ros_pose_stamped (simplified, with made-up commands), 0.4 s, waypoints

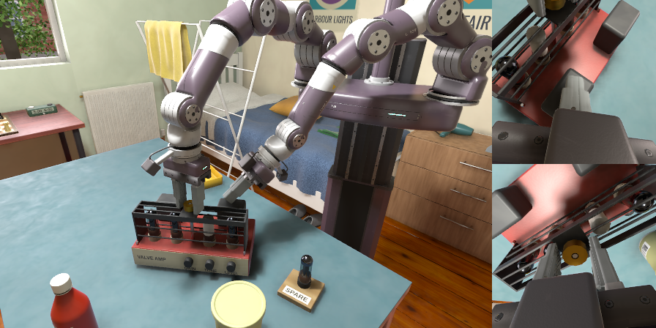R 557 -320 177, 1 0 -100, 4 100 0, 39. L 450 -274 150, 52 -52 -68, -70 -71 1, 0. Base. Camera 1017 51 573, -80 -39 -45, -45 90 1
right_pose: {position: {x: 0.5572, y: -0.3199, z: 0.1770}, orientation: {x: 0.019, y: 1.000, z: -0.002, w: 0.003}}
right_gripper: {position: 0.0391}
left_pose: {position: {x: 0.4499, y: -0.2738, z: 0.1505}, orientation: {x: 0.849, y: -0.347, z: 0.366, w: 0.154}}
left_gripper: {position: 0.0000}
base: {forward: 0.0000, left: 0.0000, turn_left: 0.000}

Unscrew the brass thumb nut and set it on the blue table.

right_pose: {position: {x: 0.5582, y: -0.3196, z: 0.1757}, orientation: {x: 0.018, y: 1.000, z: -0.001, w: 0.003}}
right_gripper: {position: 0.0141}
left_pose: {position: {x: 0.4482, y: -0.2708, z: 0.1395}, orientation: {x: 0.853, y: -0.349, z: 0.357, w: 0.151}}
left_gripper: {position: 0.0002}
base: {forward: 0.0001, left: 0.0001, turn_left: 0.001}
